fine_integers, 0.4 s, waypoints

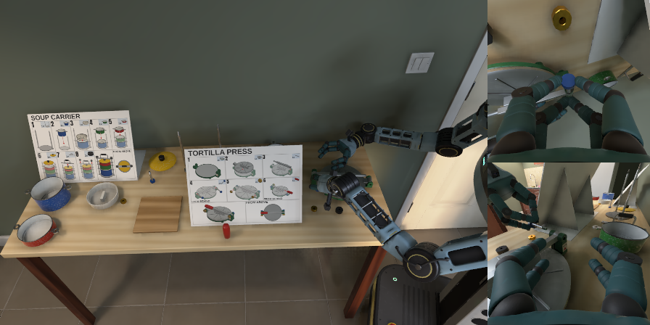R 573 -211 77, 63 76 -17, 77 -64 0, 63, tips 19 -40 131, 19 39 132, -19 40 131, -19 -40 131. L 578 -52 88, 39 -55 -74, 92 25 30, 15, tips 18 15 130, 19 -16 131, -19 -5 131, -19 4 131. Base. Camera 534 837 1080, 26 -65 -71, -94 -33 -4
57331,-21102,7736,-18687,-8718,-15665,6298,1884,-3981,13096,1857,3937,13150,-1857,4023,13085,-1857,-3987,13122,57832,-5154,8807,15709,18276,-2269,1473,1798,1500,12964,1857,-1593,13057,-1857,-491,13061,-1857,435,13067,0,0,0

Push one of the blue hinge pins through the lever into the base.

57371,-21120,7709,-18723,-8718,-15661,6307,1883,-3994,13097,1857,3965,13151,-1857,3991,13161,-1857,-4009,13123,57937,-5229,8731,15714,18299,-2239,20,1890,-1015,11573,1857,2405,10259,-1857,3213,9994,-1857,-3287,9941,-6,-17,0
